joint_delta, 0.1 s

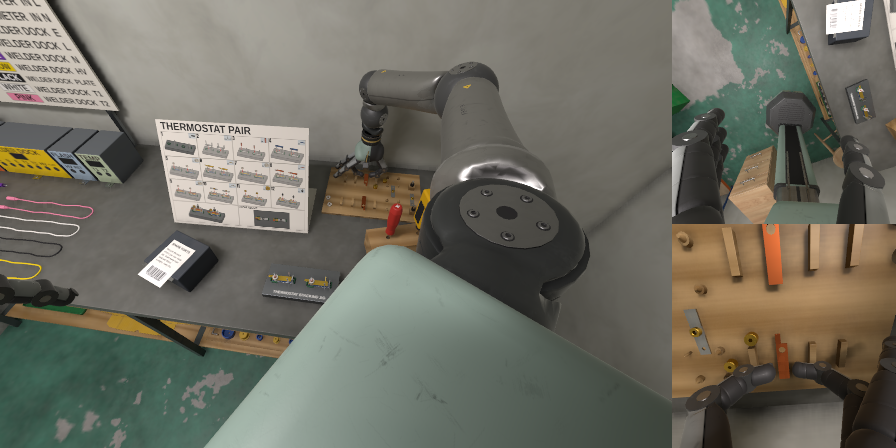R joints 83 72 -107 57 -67 11 47, 451 -680 31, 1 0 -100, 86 50 1, 16, tips 0 -18 129, 23 103 129, 0 16 131, -23 103 129. L joints 147 28 -111 120 -71 47 -89, 398 102 402, 0 0 -100, 0 -100 0, 126, tips 0 76 145, 23 -74 147, 0 -74 147, -23 -74 147. Torso joints 770. Base. Head -52 52. Camera 101 -62 669, 38 -48 -79, -79 -62 0

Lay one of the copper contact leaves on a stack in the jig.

R493498500498506502501501t500500500i500500500m500500500r500500500 B500500500
